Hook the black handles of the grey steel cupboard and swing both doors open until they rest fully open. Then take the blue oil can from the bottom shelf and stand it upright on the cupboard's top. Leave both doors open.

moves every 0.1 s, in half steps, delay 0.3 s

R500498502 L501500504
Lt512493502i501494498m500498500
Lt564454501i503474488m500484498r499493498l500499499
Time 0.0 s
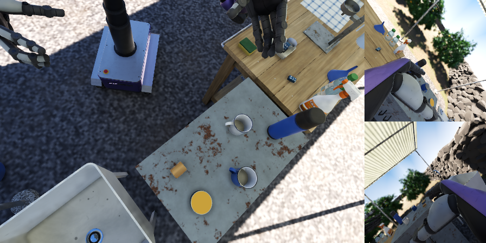C571 R402638374599515495497487401168t526482716i537682718m507683719r478684713l451681680e267719470 L574604362468514406410464525168t526518716i537318718m507317719r478316713l451319680e609683485

R501498504 Lt600402476i506449470m500460492r498479493l495492495
Lt586360441i508442458m500440479r494449474l489482488
Lt515353418i506461468m501438465r493450471l482468473
Lt467396438i504483482m501466477r494459470l484473474
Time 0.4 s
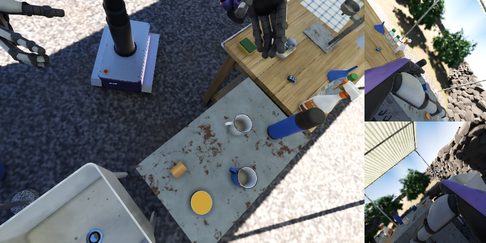C571 R402638374599515495497487401168t526482716i537682718m507683719r478684713l451681680e267719470 L574604362469514406410464525152t594473716i540293707m507297717r477307710l451320681e609683485

Lt468453471i502492491m501482484r497484486l491485484
Lt485489496i501500499m500495495l496493491
Lt500501501i498528515m500517512r501509507l498495494
Lt505505503i496571518m500563527r503541522l502515509
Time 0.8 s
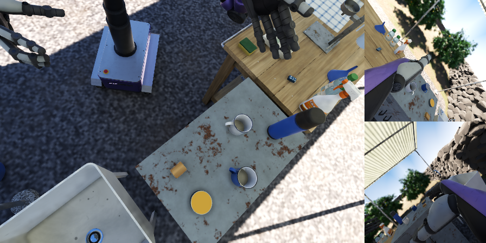C571 R402638374599515495497487401168t526482716i537682718m507683719r478684713l451681680e267719470 L574604362469514406410464524051t609326634i546258680m508239687r470253678l434292659e609683485

Lt502505504i495589501m501595516r506581521l507549517
Lt507506503i497567485m501586495r505581504l511577508
Lt507505501m500548488r503558490l508562493
Lr501527491l504533490
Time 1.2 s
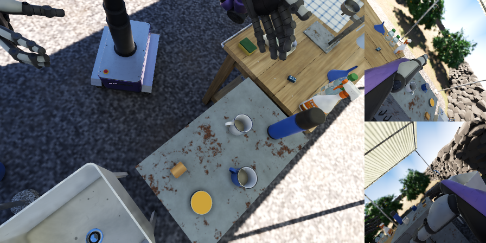C571 R402638374599515495497487401168t526482716i537682718m507683719r478684713l451681680e267719470 L574604362468514406410464525000t607327636i542329697m508302709r473298699l435312670e609683485

Lt502503502m500507497r501513496
Lm500504497r501508496l501506498
Lr500505496l494505502
Ll497507500
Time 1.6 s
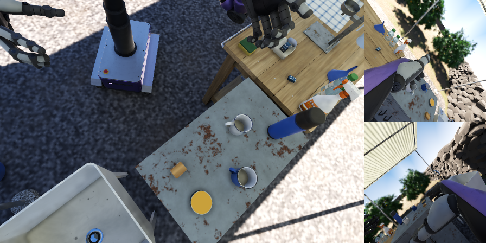C571 R402638374599515495497487401168t526482716i537682718m507683719r478684713l451681680e267719470 L574604362468514406410464525000t613331638i540359683m508350697r477358689l443375664e609683485

Ll499509497
Ll500509497
Ll500509497
Ll500508497
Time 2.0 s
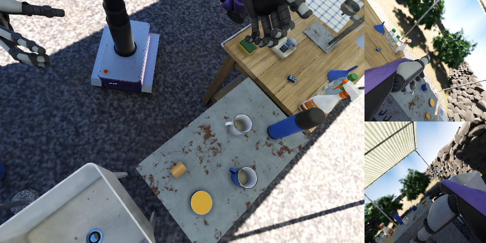C571 R402638374599515495497487401168t526482716i537682718m507683719r478684713l451681680e267719470 L574604362468514406410464525000t612332639i540359683m508353695r477363685l441384663e609683485

Ll502508496
Ll502508496
Ll502507496
Ll502507496
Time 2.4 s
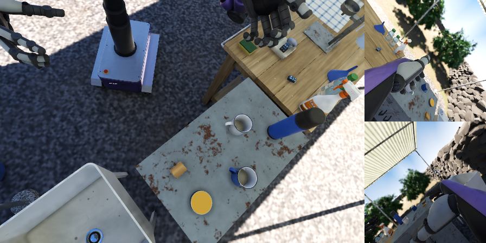C571 R402638374599515495497487401168t526482716i537682718m507683719r478684713l451681680e267719470 L574604362468514406410464525000t612332639i540359683m508353695r477363685l441395658e609683485

Ll503507495
Ll503506495
Ll503506495
Ll502506495
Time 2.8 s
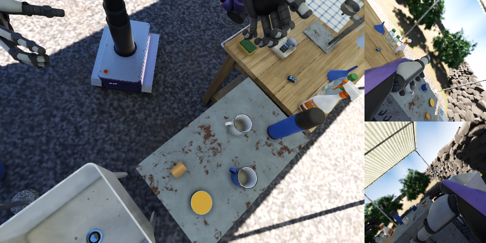C571 R402638374599515495497487401168t526482716i537682718m507683719r478684713l451681680e267719470 L574604362468514406410464525000t612332639i540359683m508353695r477363685l444403654e609683485

L499496504l502506495
L499494506l502505495
Ll502505494
Ll502505494
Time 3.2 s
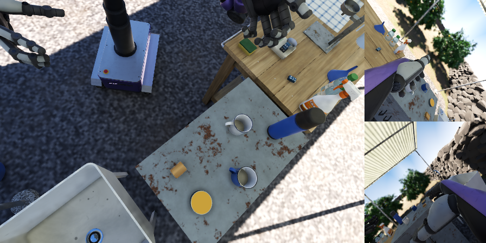C571 R402638374599515495497487401168t526482716i537682718m507683719r478684713l451681680e267719470 L574604362468514406410464525000t612332639i540359683m508353695r477363685l448413646e609683485

Ll502505494
Ll502504494
R502498502t500505501i500495501m500495500r500495500l500497502 L498504502500502500500l502504494
R509502495t500511501i500488501m500488500r500488500l500491505 L487522494502508498500l502504494
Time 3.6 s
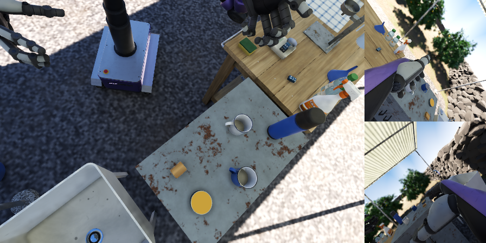C571 R402638374599515495497487401168t526482716i537682718m507683719r478684713l451681680e267719470 L574603362468514406410464525000t612332639i540359683m508353695r477363685l450419638e609682485

R516508486t500512501i500486501m500488500r500488500 L474544486504514499500l501503494
R523514479500500498500t500513500i500489500m500488500r500488500l501493504 L462564481504518499500l501503494
R526518475t500512500i500489500m500488500r500488500l501492504 L454576482502522498500l501503494e467562518
R530520472502502498500t500512500i500490500m500488500r500488500l501490504 L448582485502526498500l501503494e464568525
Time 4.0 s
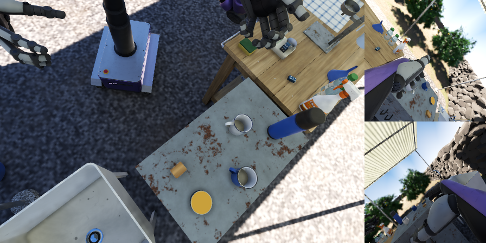C571 R404639372599515495497487401153t526492718i537670720m507672719r478673713l451673684e269719469 L571608361463517408411464529000t612332639i540359683m508353694r477363685l453424630e608686485

R533520468502504498500t500513500i500490500m500488500r500488500l500490504 L447588489502526498500l501502494e460570529
R537524467502504498500t500512500i500489500m500488500r500488500 L447592493502526498500l501502494e453574534
R537524465t500511500i500490500m500488500r500488500l500489502 L444594498500526500500l501502494e450574540
R537524465501504496500t500511500i500489500m500488500r500488500l500485501 L445592505498524502500l501502494e445574547
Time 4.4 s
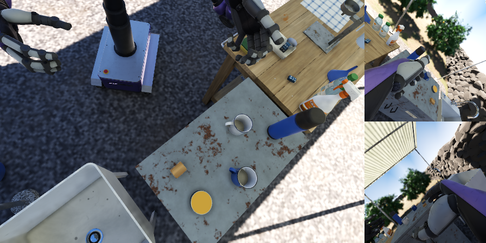C571 R410644366599514495497488401123t526508718i537657720m507657719r478658713l452662689e275721467 L559626357448520417417465544000t612332639i540360683m508353694r477363685l454428622e600701491

R537526465t500510500i500489500m500488500r500488500l500487500 L446596509495524503500l501501494e440574554
R537526467503504496500t500510500i500489500m500488500r500488500l500489500 L447596515494522503500l501501494
R537524467t500509500i500488500m500488500r500488500l500488500 L448598523491520505500l501501494
R539526467502506498500t500509500i500489500m500495500r500495500l500494500 L451598532487518506500l500501494
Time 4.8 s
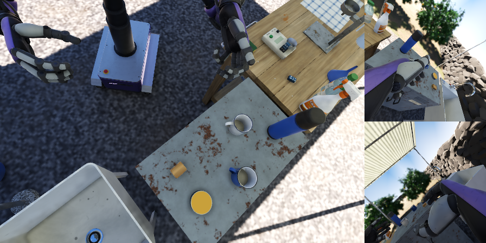C571 R417649359599513496497489401098t526520718i537644720m507644719r478644713l452647691e281723465 L548643357435520427426466558000t612332639i540360683m508353694r477363685l455430615e592714500

R537524467502506498500t500508500i500494500m500495500r500495500l500495500 L459600537483516508500l500501494
R536524471t500501500m500498500l500497500 L470596540481508509500l500501494
R534522472502504498500i500499500m500499500r500499500l500499500 L482592544479502509500l501501495
R532522474t500502500i500497500m500499500r500499500l500499500 L494586546477494509500l501501496
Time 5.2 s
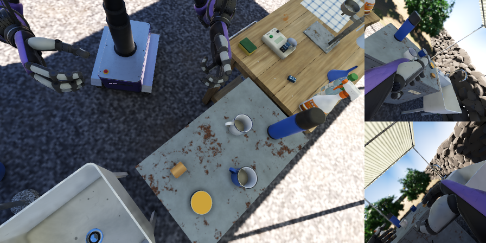C571 R427655350599511495496490401071t526533718i537629720m507631719r478632713l452635691e291725462 L535666363422510438438471573000t612332639i540360683m508353694r477363685l456431606e570733525

R534522474502506498500t501513498i500492498m500497499l500499500e534500489 L508582544476486511500l501502496
R536524473t500502500i500499500m500499500e515488480 L521580537478478513500l501502496e393516590
R538526473502504498500t500499500i500503500m500499500e513486478 L530578532480472513500l501502496e426498581
R538526471502504498500e527492481 L537580525482468512500l501502496e443494563
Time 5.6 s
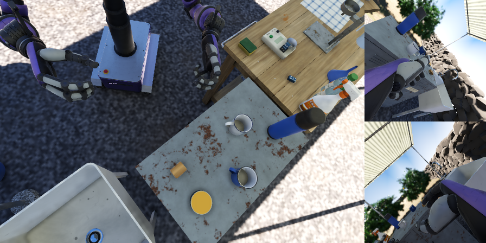C571 R433659344599510495496491400068t526534718i537627720m507629719r478630713l452633691e296725460 L533681370423497437438481576000t612332639i540360683m508353694r477363685l457432601e552740545

R542528473502504498500e542500486 L540580518486468512500e446500537
R542528473502504498500e548502488 L537580511490466513500e418518507
R542530473502504498500e550502489 L532584502494466513500e374540477
R544528476502506498500e550502489 L525588491496466514500e333554449
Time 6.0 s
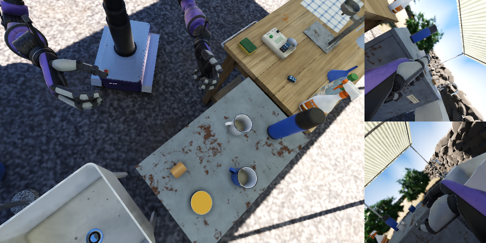C571 R442665338600508494495492400066t527536717i537628719m507628719r478629713l452632691e299723456 L541697375439480424424488564000t612332639i540360683m508353694r477363685l458435596e537739567

R543528478504506499500e550500491 L517594482500466514500e316552428
R543526480e550500491 L504598474502468514500e310544415
R543526480502504498500 L490600466506470515500e315534406
R543530480502504498500 L477600459508472515500e335524405
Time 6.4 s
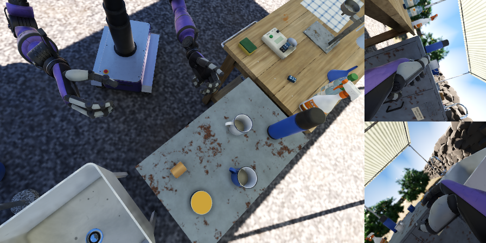C571 R451672332600506494494494400066t527536717i537628719m507628719r478629713l452632691e308724454 L550714374462471412411485544000t612332639i540360683m508353694r477363685l459435595e521741570

R547530480502504498500 L468596457510474514500e361516408
R545530482502504498500 L460594456513478512500e393512415
R545530484504504499500 L454592453517480508500e428512421
R547530484 L448590452517482506500e465512429
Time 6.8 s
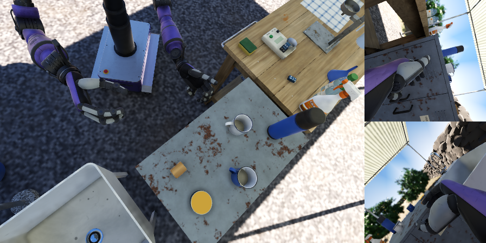C571 R462679326600504493494495400066t527536717i537628719m507628719r478629713l452632691e318723453 L548738365487471405406474521000t612332639i540360683m508353694r477363685l459435595e491747556

R548530486502504498500e542488486 L443588456520484505500e491514430
R546530486502506498500e529478478 L443586458520484501500e514516429
R546532486504506499500e522472471 L443586458523484493500e529516421
R544528486e524470469 L451578463524484487500e538516414
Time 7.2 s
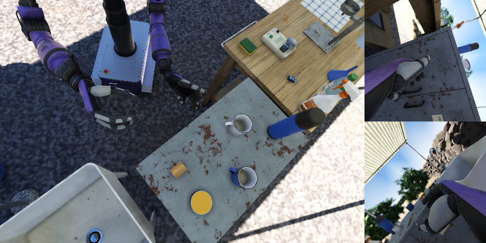C571 R471685323600503493493497400066t527536717i537628719m507628719r478629713l452632691e325723451 L540756356501479402405469505000t612332639i540360683m508353694r477363685l459435595e485749547

R544528490502502500500e528472472 L469568474523484481500e542514415
R540526491502502500500e528474476 L490554483521486477500e543510421
R533520492e525474477 L509534491517486476500e544506429
R527516494504504501500e523478481 L521518497513488478500e543504439
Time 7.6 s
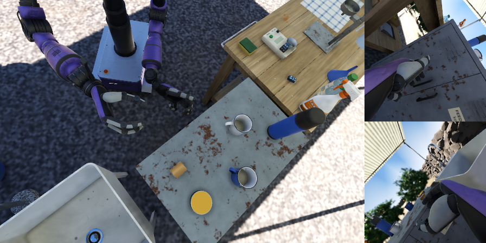C571 R481691319600501491491498400066t527536717i537628719m507628719r478629713l452632691e329719447 L529774349516493402404476486000t612332639i540360683m508353694r477363685l459435595e488752533

R521512497e519480482 L524508499509492481500e537502453
R516508500e516482486 L522502501506496489500e529500468
Re508484487
hold
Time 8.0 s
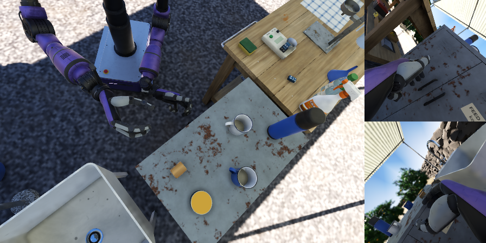C571 R488696317600499490490500400066t527536717i537628719m507628719r478629713l452632691e335715444 L532782348529500404404498471000t612332639i540360683m508353694r477363685l459435595e497753518

hold
R501498504500500500500 L502498502500500500500
hold
hold
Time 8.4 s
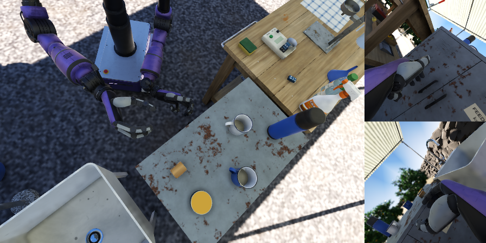C571 R489697317599500490490500401066t527536717i537628719m507628719r478629713l452632691e336715444 L533782348530500405405500470000t612332639i540360683m508353694r477363685l459435595e499753517

hold
hold
R501496506
R503496508
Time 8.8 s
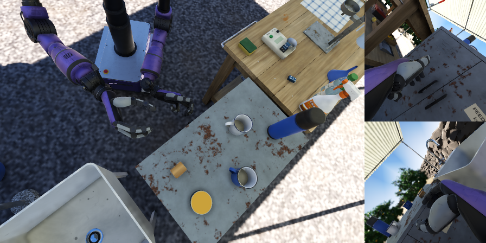C571 R489697317599500490490500401066t527536717i537628719m507628719r478629713l452632691e336715445 L534782348530500405405500470000t612332639i540360683m508353694r477363685l459435595e499753518

hold
hold
hold
L510498483e522498461
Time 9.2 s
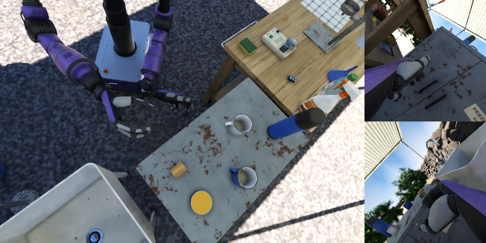C571 R489697317599500490490500401066t527536717i537628719m507628719r478629713l452632691e336716445 L534782348530500405405500470000t612332639i540360683m508353694r477363685l459435595e499753518

L521496465e543498439
L528496457e552496430
L526496461e549494436
L523496467e546490442
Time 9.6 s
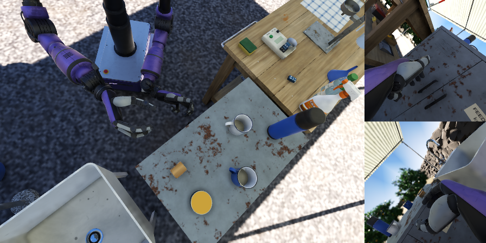C571 R489697317599500490490500401066t527536717i537628719m507628719r478629713l452632691e336716445 L536782344530500405405500470000t612332639i540360683m508353694r477363685l459435595e504753513

L523496467e544488443
R501498504 L522498469e529490448
L523496467
L515498468
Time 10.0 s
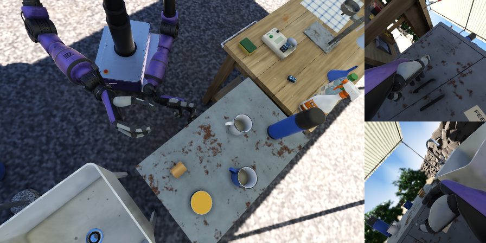C571 R489697317599500490490500401066t527536717i537628719m507628719r478629713l452632691e336716445 L541782336531499405405500469000t612332639i540360683m508353694r477363685l459435595e514752503

L507496467
L490496470502500500500
L475496474
L470496470
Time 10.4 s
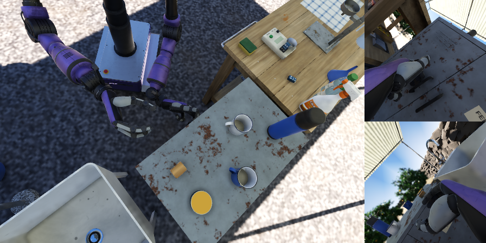C571 R489697317599500490490500401066t527536717i537628719m507628719r478629713l452632691e336716445 L544782329530499405405500470000t612332639i540360683m508353694r477363685l459435595e516750496

L469498474
L469496488500506500500
L469496502500510500500
L473496521500512502500
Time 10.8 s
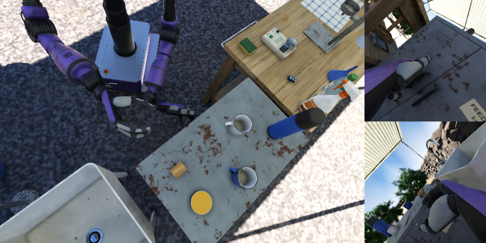C571 R489697317599500490490500401066t527536717i537628719m507628719r478629713l452632691e336716445 L539782324532500405405500468000t612332639i541356684m508352694r476361686l459435595e510749489

L471498534500512502500i500505499
L465498548500510500500e515508538
L464498558498512498500e537504539
L461498575496516499500e570498546
